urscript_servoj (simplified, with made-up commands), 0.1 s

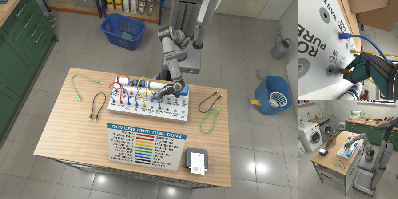R joints 42 42 52 108 -90 81 80, 467 -139 59, -39 -47 -79, 76 -65 1, 0, tips 8 32 104, 13 48 106, 5 38 54. Torso joints 565. Base. Camera 1069 -107 1191, -45 -5 -89, -14 99 2
servoj([0.7249, 0.7386, 0.9134, 1.8802, -1.5755, 1.4080, 1.3980])
rq_move(255)
set_thumb([0.008, 0.032, 0.104])
set_index([0.013, 0.048, 0.106])
set_middle([0.005, 0.038, 0.054])
set_torso([0.565])
set_base([0.000, 0.000, 0.0000])

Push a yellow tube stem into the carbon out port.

servoj([0.7202, 0.7418, 0.9153, 1.8745, -1.5717, 1.4100, 1.3939])
rq_move(213)
set_thumb([0.012, 0.019, 0.105])
set_index([0.012, 0.060, 0.105])
set_middle([0.005, 0.037, 0.061])
set_base([0.000, 0.000, 0.0001])
